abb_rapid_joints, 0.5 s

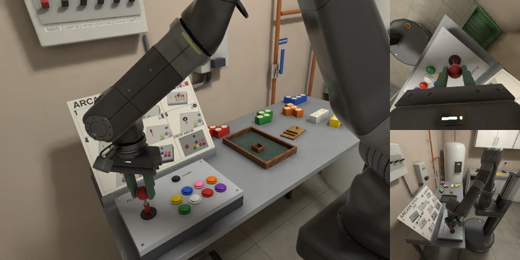R joints -53 42 84 0 54 -79, 419 374 930, 0 0 -100, 73 68 0, 33. Torso joints 468. Base. Camera -24 470 1305, 77 -45 -46, -54 -84 -9
MoveAbsJ [-53.3,42.0,83.7,-0.1,54.4,-79.5], vmax, fine, tool0;
g_MoveTo 32.7;
Set_torso [467.9];
Set_base [0.0,0.0,0.0];

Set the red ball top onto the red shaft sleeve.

MoveAbsJ [-53.3,43.0,84.1,-0.1,53.0,-79.5], vmax, fine, tool0;
g_MoveTo 23.1;
Set_base [0.0,0.1,0.0];
